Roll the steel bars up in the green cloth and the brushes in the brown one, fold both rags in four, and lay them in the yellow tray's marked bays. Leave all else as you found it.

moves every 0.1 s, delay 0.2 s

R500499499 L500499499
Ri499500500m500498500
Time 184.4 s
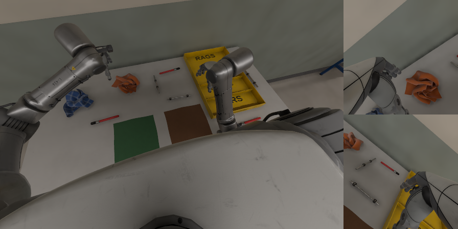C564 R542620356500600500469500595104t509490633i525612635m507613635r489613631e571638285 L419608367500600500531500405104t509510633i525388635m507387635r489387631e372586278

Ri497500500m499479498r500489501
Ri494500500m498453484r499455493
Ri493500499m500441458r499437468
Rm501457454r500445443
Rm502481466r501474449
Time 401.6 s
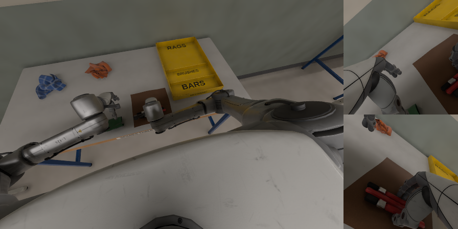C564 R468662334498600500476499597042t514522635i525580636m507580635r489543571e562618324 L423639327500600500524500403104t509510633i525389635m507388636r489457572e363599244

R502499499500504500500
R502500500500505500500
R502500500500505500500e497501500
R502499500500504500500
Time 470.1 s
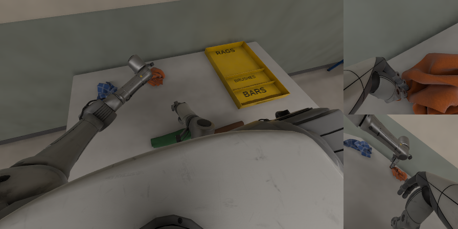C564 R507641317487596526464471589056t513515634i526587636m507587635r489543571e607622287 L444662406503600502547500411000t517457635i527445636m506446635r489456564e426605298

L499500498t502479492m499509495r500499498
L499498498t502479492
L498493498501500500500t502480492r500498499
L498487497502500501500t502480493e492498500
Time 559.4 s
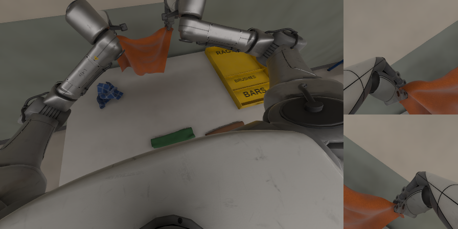C565 R496578404484592535470461587000t517542635i526553635m506552636r489547560e595567344 L433581383491592538530539413000t517460635i527448635m507448636r489453560e391592291

R504502485496500498500t502521492e502495500 L505513485496500499500t502479493
R504502485496500498500t502521492e502495500 L505514484496500499500t502479493
R504503484496500498500t502521492e504496499 L504514484496500499500t502480492
R504503484496500499500t502521492 L504515484495500498500t502480492
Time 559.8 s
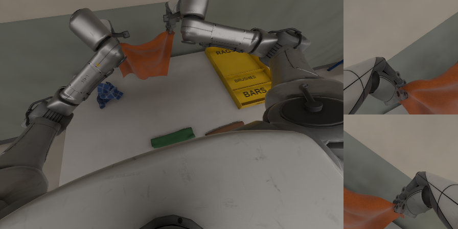C565 R498579399486594531470466589000t517542635i526553635m506552636r489547560e597565343 L435587378492594533531534411000t517460635i527448635m507448636r489453560e391596288

R505503484496500499500t502521492 L505514484495500498500t502480492
R505502484496500498500t502521492 L505514484496500499500t502479493
R505502484496500498500t502521492 L504513484496500499500t502479493
R504502484496500498500t502521492 L504512484496500499500t502479493e499506494
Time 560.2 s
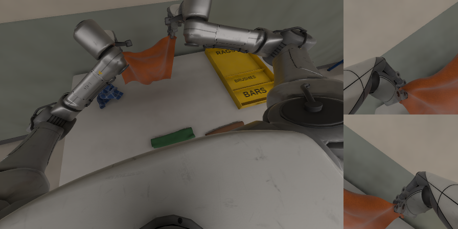C565 R500581392487596525469472591000t517542635i526553635m506552636r489547560e599564342 L438593371495596527531528409000t517460635i527448635m507448635r489453560e392600285

R504502484495500499500t502521492 L504511484496500499500t502480492
R504502484496500499500t502521492 L504510484496500499500t502480492
R504502484496500498500t502521492 L505509485496500498500t502480492
R504502484496500498500t502521492 L505508485496500498500t502480493
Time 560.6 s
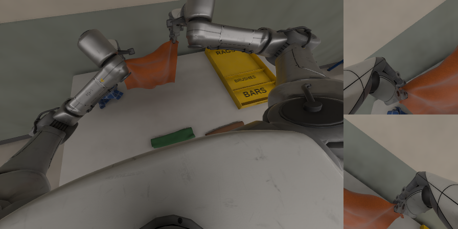C564 R502583386489597520469478592000t517542635i526553635m506552636r489547560e601564341 L440599365496597522532522408000t517460635i527448635m507448636r489453560e392603283

R504501485496500499500t502521492 L504506485496500499500t502479493
R505501485497500499500t502521492 L504505485497500499500t502479493
R505500485497500498500t502521492 L505504485497500499500t502479492
R504500486497500498500t502521492 L504504486497500499500t502480492
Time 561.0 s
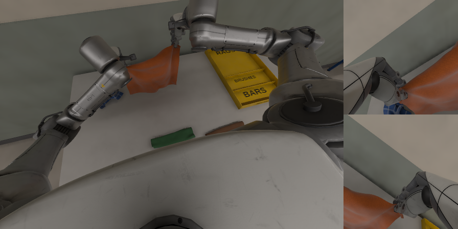C564 R504584380491598515468483593000t517542635i526553635m506552636r489547560e603563341 L442602359498599517532517407000t517460635i527448635m507448636r489453560e393606281

R503500487497500499500t502521492 L504503486497500499500t502480492
R502500487497500499500t502521492 L503503488497500499500t502480492
R502500488497500499500t502521492 L503503489497500499500t502480493
R502500491t502521492 L502502490t502479493
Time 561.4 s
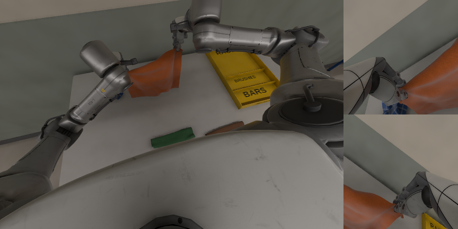C564 R506585374493599511468487594000t517543635i526553635m506552636r489547560e604562340 L444604353499599513532513406000t517460635i527448635m507448635r489453560e394608280

R502500492498500499500t502521492 L502501492498500500500t502479493
R502499493t502521492 L502501494t502479493
R501499495t502521492 L501501495t502480492e498499500
R500499496t502521492e502498500 L500500496499500499500t502480492
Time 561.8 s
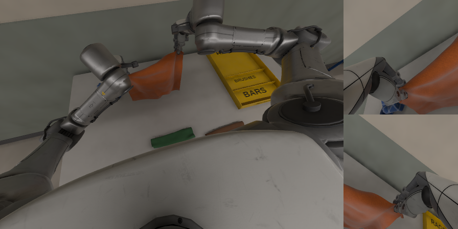C564 R507585371494599508468491594000t517543635i526553635m506552636r489547560e604562340 L445605350500599510532510406000t517460635i527448635m507448636r489453560e395610279

Rt502521492 Lt502480492
Rt502521492 L500499498t502480493
Rt502521492 Lt502480493
Rt502521492 Lt502480493
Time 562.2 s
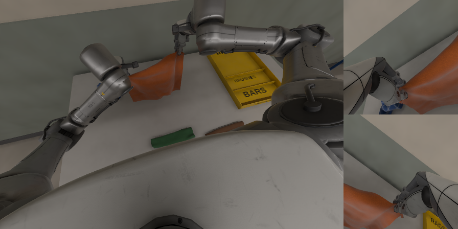C564 R507585370494600508468491594000t517543635i526553635m506552636r489547560e605561340 L445605349501600509532508406000t517460635i527448635m507448635r489453560e395609279

Rt502521492 Lt502479493
Rt502521492 Lt502479493
Rt502521492 Lt502480492
R500501499t502521492 L499500499t502480492
R499502500t502521492 L498502500t502480492
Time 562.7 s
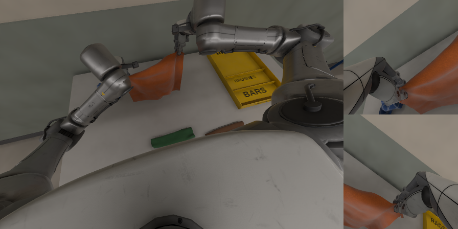C564 R507585370494600508468491594000t517543635i526553635m506552636r489547560e605561340 L445606349501600509532508406000t517460635i527448635m507448636r489453560e395609279

R499503502t502521492 L498504501t502480493
R498504503t502521492 L497505502t502480493
R498507504t502521492 L496507504t502480493
R498509505500500500500t502521492 L496509505t502479493
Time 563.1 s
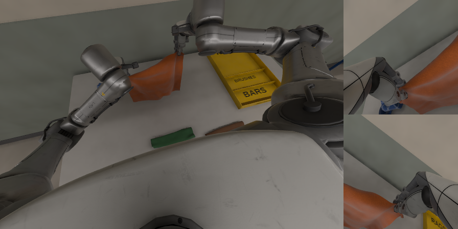C564 R507586371494600507468491594000t517543635i526553635m506552636r489547560e605562340 L445607350501600509532508406000t517460635i527448635m507448635r489453560e394610278

R498510507t502521492 L496510506t502479493
R497511508t502521492 L495511508t502480492
R496512510499500500500t502521492 L495512510500500500500t502480492
R496512511t502521492 L495513511499500500500t502480492
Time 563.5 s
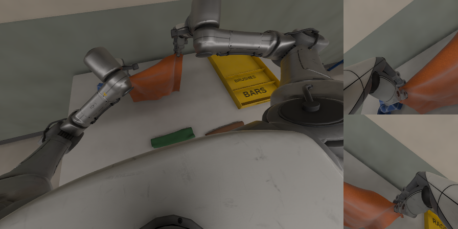C564 R506590374494600507468491594000t517543635i526553635m506552636r489547560e604565339 L443611353501600509532508406000t517460635i527448635m507448636r489453560e394611276

R495512512499500500500t502521492 L494513512499500499500t502480493
R495513514499500499500t502521492 L494513513499500499500t502480493
R494513515499500499500t502521492 L494513514499500499500t502480493
R494513515499500500500t502521492 L494513515499500499500t502479493
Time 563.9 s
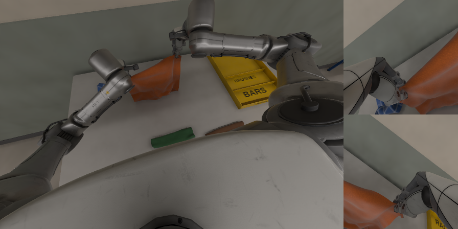C564 R505596379494600505468494595000t517543635i526553635m506552636r489547560e602568340 L441617358501600507532506406000t517460635i527448635m507448635r489453560e393611276

R494513515498500500500t502521492 L494513516499500499500t502479493
R494513515t502521492 L494513516499500499500t502480492e499496504
R494512516499500499500t502521492 L494513515498500499500t502480492
R494513516498500499500t502521492 L493513515t502480492
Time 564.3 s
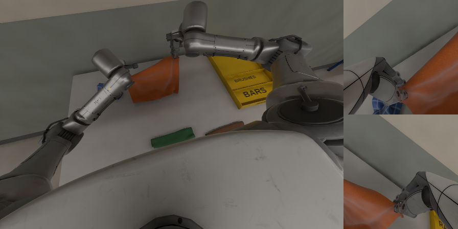C564 R502602386495600502468497595000t517543635i526553635m506552636r489547560e598571341 L439623365502600504532503405000t517460635i527448635m507448636r489453560e394610277

R493513515t502521492 L494513516499500499500t502480493
R494513516499500500500t502521492 L494513516499500499500t502480493
R494513516499500500500t502521492e488503505 L494512516499500500500t502480493
R494512516498500499500t502521492 L493512516499500500500t502479493
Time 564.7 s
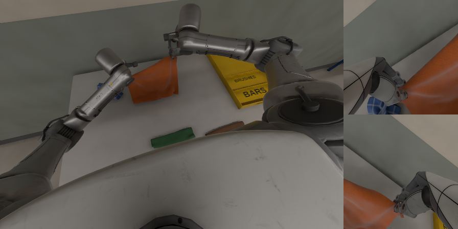C565 R500608393497600499468500595000t517543635i526553635m506552636r489547560e594573343 L437629372504600501532500405000t517460635i527448635m507448635r489453560e395609279

R494512516t502521492 L493513516498500499500t502480493
R493512516499500500500t502521492 L493512516t502480492
R494512516499500500500t502521492 L494511516499500499500t502480492
R494511516498501499500t502521492 L494511516499500499500t502480492
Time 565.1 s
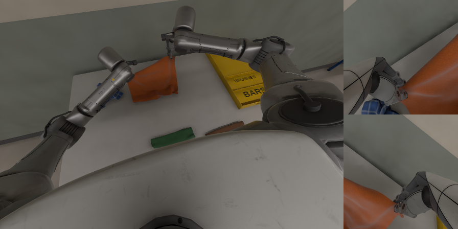C565 R498614401498600496468503595000t517543635i526553635m506552636r489547560e589574345 L434635379504600498532496405000t517460635i527448635m507448636r489453560e397608282

R494511517t502521492 L493511517499500499500t502480493
R493511517499500500500t502521492 L493510517499500500500t502480493
R493510517499500500500t502521492 L494510517499500500500t502480493
R493509517498500499500t502521492 L494509518499500499500t502479493
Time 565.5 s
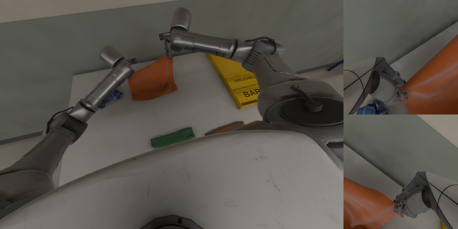C565 R495619408499600493468506595000t517543635i526553635m506552636r489547560e583575346 L431640387506600495532494406000t517460635i527448635m507448635r489453560e399605286

R494510518t502521492 L493510517498500499500t502479493
R493510518499500500500t502521492 L493510517t502480493
R494510517499500500500t502521492 L494509517499500500500t502480492
R494509516499500499500t502521492 L494508517499500500500t502480492
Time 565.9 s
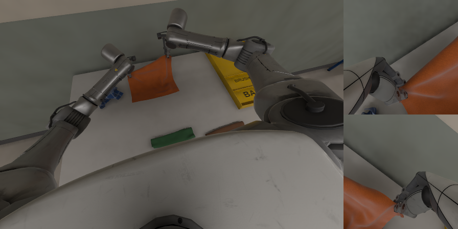C565 R492624416500599490468509594000t517543635i526553635m506552636r489547560e575576348 L429645394507599492532490406000t517460635i527448635m507448636r489453560e404602291

R494509515499500499500t502521492 L494508516499500499500t502480492
R494508515499500499500t502521492 L494508514499500499500t502480493
R495507512t502521492 L495507511t502480493
R497505509500500500500t502521492 L496505510500500500500t502480493
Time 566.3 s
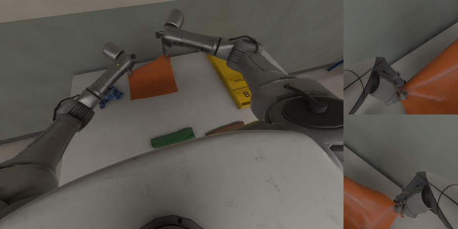C565 R490629423501599487468512594000t517543635i526553635m506552636r489547560e567576350 L426649402508599489532487406000t517460635i527448635m507448635r489453560e409598297

R497503506500500500500t502521492 L497504507t502480493
R498502505t502521492 L498501505t502480493
R498501502t502521492 Lt502480493
Rt502521492 L499499499500500500500t502480493
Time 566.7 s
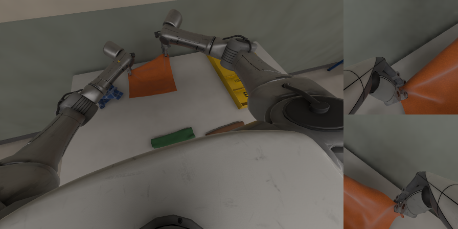C565 R488631427501599486468514594000t517543635i526553635m506552636r489547560e563576350 L425651406508599488532486406000t517460635i527448635m507448635r489453560e412595300

R500499499t502521492 Lt502480493
Rt502521492 Lt502480493
Rt502521492 Lt502480492
Rt502521492 Lt502480492
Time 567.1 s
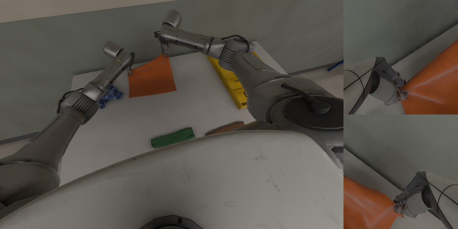C565 R488632428501599486468514594000t517543635i526553635m506552636r489547560e562576350 L425652407508599488532486406000t517460635i527448635m507448635r489453560e412595300

Rt502521492 Lt502480493
Rt502521492 Lt502480493
R500498498t502521492 Lt502480493
Rt502521492 Lt502480493
Rt502521492 Lt502480493
Rt502521492 Lt502480493
R500499497t502521492 L500499498t502480493
R501499495501501500500t502521492e501499500 L500499497502500501500t502480493
R502499491503501501500t502521492 L501499495503501501500t502480493e495502496
R503500487505501501500t502521492 L501498492505502501500t502480493
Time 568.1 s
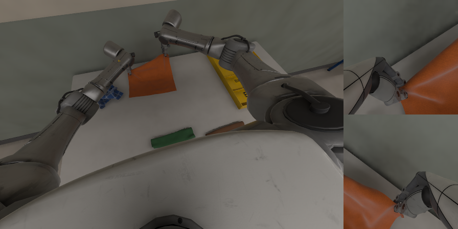C565 R488632428501599486468513594000t517543635i526553635m506552636r489547560e564576350 L425652406508599488532486406000t517460635i527448635m507448635r489453560e412595300

R504501483506502502500t502521492 L501498491506502502500t502480493
R505502480507503502500t502521492 L501499489508502502500t502480493
R506501478509503503500t502521492 L502498488509503502500t502480493
R507502476509503503500t502521492 L502499487510503502500t502480493
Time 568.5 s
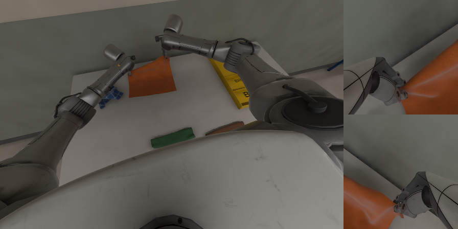C565 R490632423499600494471505595000t517543635i526553635m506552636r489547560e572580347 L425652404505600496530494405000t517460635i527448635m507448635r489453560e407600294

R507504475509503503500t502521492 L502499487510503502500t502480493
R506505475509503502500t502521492 L502500487509503502500t502480493
R506506476509502502500t502521492 L501500488509503502500t502480493
R506507477509502502500t502521492e514516486 L502501489509503502500t502480493
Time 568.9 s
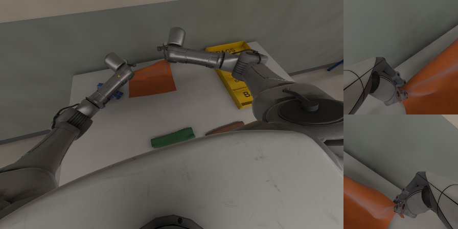C565 R492634414495600508475491596000t517543635i526553635m506552636r489547560e581588341 L426651400501600510526509404000t517460635i527448635m507448635r489453560e401607285

R505509476508502502500t502521492 L501502489508502502500t502480492
R505510476508502502500t502521492 L501502489508502502500t502480492
R505510477508502502500t502521492 L501502489508502501500t502480493
R504510477507502502500t502521492 L501502489508502501500t502480493
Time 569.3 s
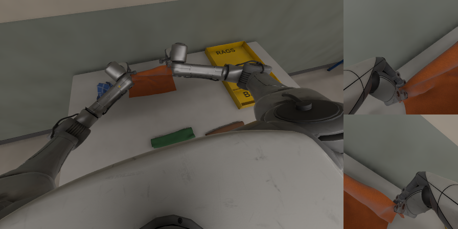C565 R495637405492598521478478595000t517543635i526553635m506552636r489547560e587595335 L426652396499598522522521405000t517460635i527448635m507448635r489453560e399613278

R503511478507502501500t502521492 L502502489508502501500t502479493
R503512479507502501500t502521492e505516485 L501503490507502502500t502479493
R504512480507501501500t502521492 L501503491507501501500t502480493
R504512482506501501500t502521492 L501503491506501501500t502480492
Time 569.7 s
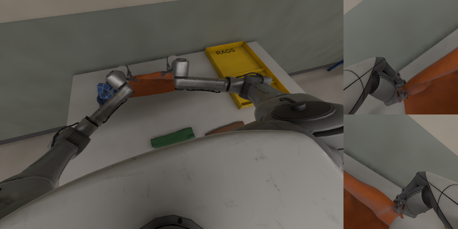C564 R496641397490594531482467593000t517543635i526553635m506552635r489547560e591603328 L427653393497594533518533407000t517460635i527448635m507448635r489453560e398618270

R503513484505501501500t502521492 L501504491506501501500t502480492e501507489
R503514486505500501500t502521492 L501504492505500501500t502480492
R502514486505500501500t502521492 L501504493505500501500t502480493
R502513486505500501500t502521492 L501504493505500501500t502480493
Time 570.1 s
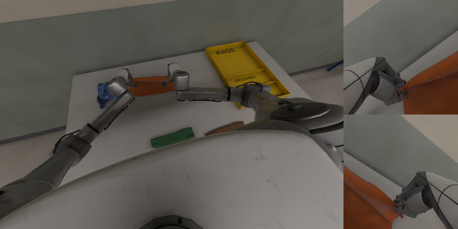C564 R498646390489591539484459590000t517542635i526553635m506552635r489547560e593609321 L427654390496591541516541410000t517460635i527448635m507448635r489453560e399622265

R502513487505500501500t502521492 L500504493505500501500t502480493
R503513487505500501500t502521492e502508490 L501503493505500500500t502480493
R502513488504500501500t502521492 L501503494505500500500t502480493
R502513488504500501500t502521492 L501504494504500501500t502480493
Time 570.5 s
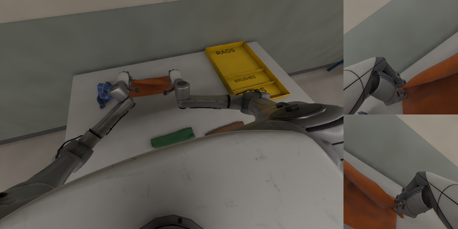C564 R499652385488588546484453587000t517542635i526553635m506551635r489547560e594613316 L427656388495588547516547413000t517460635i527448635m507448635r489453560e401626260

R502512489504500500500t502521492 L501504494504500501500t502480492
R502509490503500500500t502521492 L501502494504500501500t502480492
R501507492503500501500t502521492 L500502495t502480493
R501505494t502521492 L500501497502500500500t502480493
